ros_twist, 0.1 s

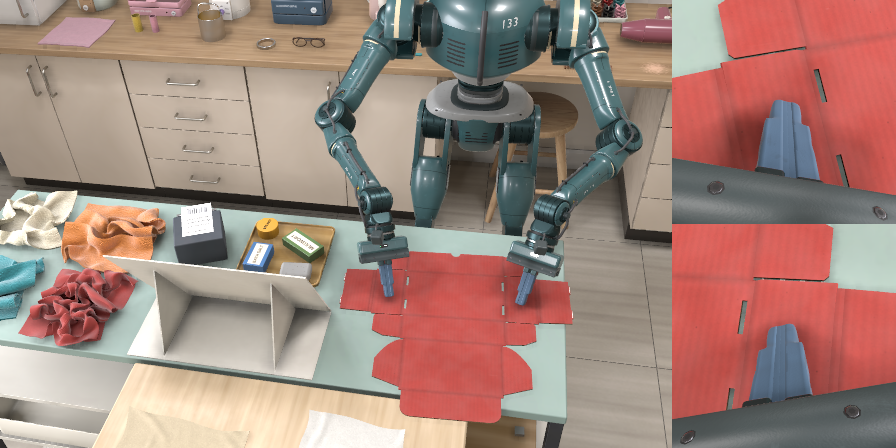R 679 -163 18, 59 21 -78, 34 -94 0, 0. L 663 134 18, 57 -22 -79, -36 -93 0, 0. Base. Camera 1845 23 1273, -73 -19 -66, -19 98 -6

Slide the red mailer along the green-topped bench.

right_twist: {linear: {x: -0.020, y: 0.001, z: -0.008}, angular: {x: 0.00, y: 0.00, z: 0.00}}
right_gripper: {position: 0.000}
left_twist: {linear: {x: -0.017, y: -0.001, z: -0.001}, angular: {x: 0.00, y: 0.00, z: 0.00}}
left_gripper: {position: 0.000}
cmd_vel: {linear: {x: 0.000, y: 0.000}, angular: {z: 0.00}}
